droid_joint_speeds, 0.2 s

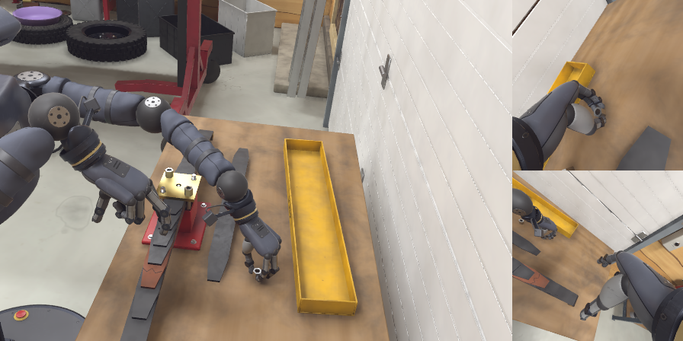R joints 108 62 -67 109 -96 99 -135, 492 -290 320, 0 0 -100, 100 0 0, 96, tips 15 -12 123, 23 106 124, 6 106 125, -10 40 66, -21 39 60. L joints 90 0 -106 45 89 -43 19, 716 -56 20, 0 1 -100, -86 51 1, 13, tips 15 -31 124, 24 -59 125, 6 -60 125, -10 -43 56, -22 -42 51. Torso joints 600. Base. Camera 731 -985 892, -4 85 -53, 99 10 8

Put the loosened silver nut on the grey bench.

[-0.01, 0.00, 0.00, -0.01, 0.00, -0.01, -0.01, 0.00, 0.000, 0.000, 0.000, 0.000, 0.000, 0.000, 0.000, 0.000, 0.000, 0.000, 0.000, 0.000, 0.000, 0.000, 0.000, -0.04, -0.02, 0.00, -0.05, -0.01, 0.02, -0.02, 1.00, -0.001, 0.013, 0.003, -0.001, -0.005, -0.003, 0.000, -0.006, 0.004, 0.000, 0.001, 0.009, 0.003, 0.000, 0.005, 0.000, 0.000, 0.000, 0.00]
